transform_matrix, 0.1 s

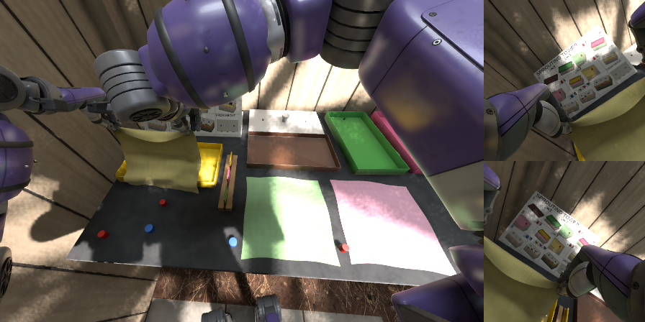R 535 56 199, 16 -4 -99, 95 -27 16, 0, tips 15 36 126, 21 51 126, 3 50 127, -13 47 122. L 593 253 199, 16 -4 -99, -95 27 -16, 0, tips 15 -37 125, 22 -50 125, 4 -48 126, -13 -47 122. Base. Camera 169 -16 481, 61 -13 -78, -21 -98 0
right matrix: 0.277 0.948 0.159 0.535 0.961 -0.274 -0.043 0.056 0.003 0.165 -0.986 0.199; gripper: 0.000; thumb: 0.015 0.036 0.126; index: 0.021 0.051 0.126; middle: 0.003 0.050 0.127; ring: -0.013 0.047 0.122
left matrix: -0.277 -0.948 0.158 0.593 -0.961 0.274 -0.041 0.253 -0.005 -0.163 -0.987 0.199; gripper: 0.000; thumb: 0.015 -0.037 0.125; index: 0.022 -0.050 0.125; middle: 0.004 -0.048 0.126; ring: -0.013 -0.047 0.122
base: 0.000 0.000 0.000

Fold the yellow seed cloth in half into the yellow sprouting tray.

right matrix: 0.277 0.949 0.151 0.539 0.961 -0.274 -0.040 0.054 0.003 0.156 -0.988 0.192; thumb: 0.016 0.052 0.121; index: 0.020 0.043 0.123; middle: 0.004 0.044 0.124
left matrix: -0.278 -0.949 0.151 0.597 -0.961 0.275 -0.039 0.251 -0.005 -0.156 -0.988 0.193; thumb: 0.016 -0.051 0.120; index: 0.021 -0.044 0.123; middle: 0.005 -0.044 0.124
